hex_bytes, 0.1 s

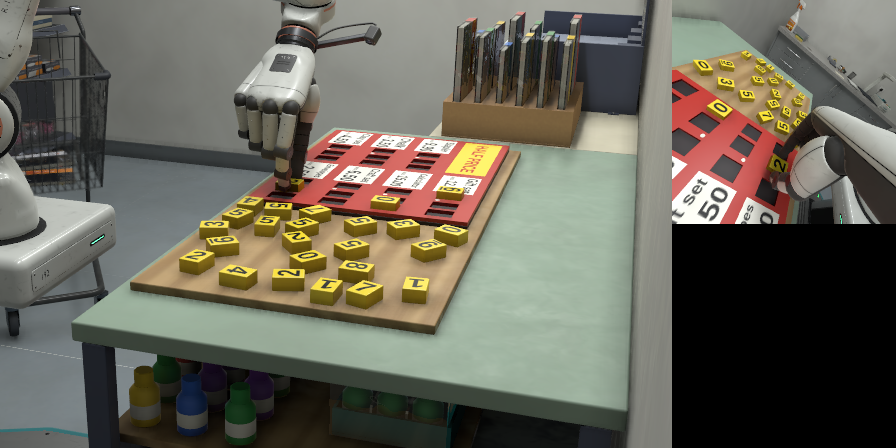R -61 412 1427, -1 100 -3, -30 -3 -95, 15, tips 21 41 177, 22 91 178, 10 63 92, -14 60 82, -31 59 74. Base. Camera 1319, 1 33 95, 100 -2 0

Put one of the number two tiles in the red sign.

800800800800800800D8480080080080080080080080084080080D81A80D7E681A800800800
